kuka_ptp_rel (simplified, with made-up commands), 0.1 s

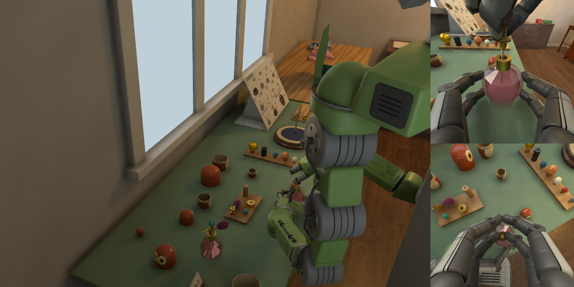R joints -16 -47 51 102 146 87 -102, 443 -128 957, 57 2 -82, 5 -100 1, 0, tips 18 -5 146, 18 8 146, -18 10 147, -18 -11 147. L joints -27 -16 10 78 96 -36 2, 428 -125 856, 48 -83 -29, -86 -50 -1, 61, tips 19 38 146, 18 -38 147, -18 -38 146, -18 39 146. Torso joints 804. Base. Camera -319 790 1766, 70 -50 -51, -57 -82 2

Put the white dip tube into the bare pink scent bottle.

R: PTP_REL {A1 -0.06, A2 0.30, A3 -0.62, A4 -0.43, A5 0.28, A6 -0.92, A7 0.52}
L: GRIP(45.2)
